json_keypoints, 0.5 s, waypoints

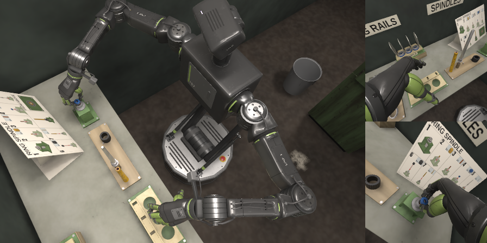R 524 -343 951, 0 2 -100, 99 15 0, 18, tips 15 29 124, 24 61 125, 6 63 125, -10 43 56, -22 42 51. L 457 267 1090, -8 -43 -90, -98 18 0, 96, tips 15 12 123, 21 -106 124, 4 -106 125, -13 -107 122, -28 -104 102. Base. Camera 513 366 2005, -28 -30 -91, -80 60 5
{"right": {"points": [524.1, -344.7, 1071.1, 505.0, -345.7, 951.1, 542.8, -339.8, 951.1], "thumb": [15.2, 28.5, 124.3], "index": [23.7, 61.1, 125.2], "middle": [6.4, 62.6, 125.5], "ring": [-10.1, 43.3, 55.7], "little": [-21.9, 41.6, 51.1]}, "left": {"points": [467.1, 318.3, 1197.8, 400.2, 277.4, 1090.0, 514.3, 256.0, 1089.8], "thumb": [15.1, 12.0, 123.1], "index": [21.1, -105.7, 124.2], "middle": [4.0, -106.2, 125.3], "ring": [-12.5, -106.9, 121.5], "little": [-28.1, -104.4, 102.2]}, "base": [0.0, 0.0, 0.000]}

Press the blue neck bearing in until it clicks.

{"right": {"points": [523.5, -345.9, 1059.7, 511.7, -345.2, 939.7, 535.2, -341.5, 939.8], "thumb": [16.3, 45.4, 119.4], "index": [22.2, 53.0, 122.5], "middle": [6.0, 54.3, 122.3], "ring": [-10.2, 43.6, 55.5], "little": [-21.5, 41.5, 51.1]}, "left": {"points": [466.9, 318.2, 1197.9, 400.2, 277.2, 1090.0, 514.2, 255.9, 1089.9]}}
